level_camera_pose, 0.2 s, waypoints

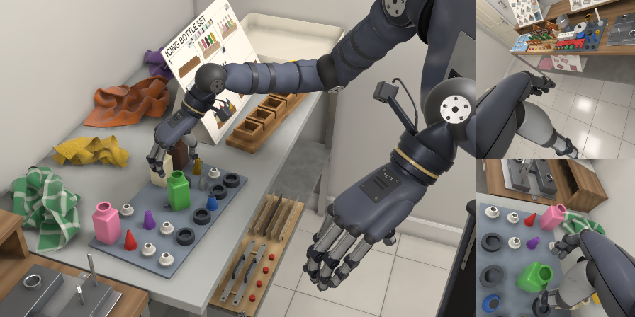R -146 866 1083, 0 100 1, -88 0 -47, 62, tips 15 8 124, 23 85 126, 6 85 126, -10 41 66, -21 39 59. L 144 561 523, 0 100 0, 90 0 44, 96, tips 15 12 123, 21 -106 124, 4 -106 125, -13 -107 122, -28 -104 102. Camera 997, 0 62 79, 100 0 0
R464716521500600501412500453062t500500500i500500500m500500500r500500500l500500500 L536640381500600500590500544096t500500500i500500500m500500500r500500500l500500500

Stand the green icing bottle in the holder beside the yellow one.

R463717521500600500411500454062t499499500i500501500 L536640381500600500589500545096
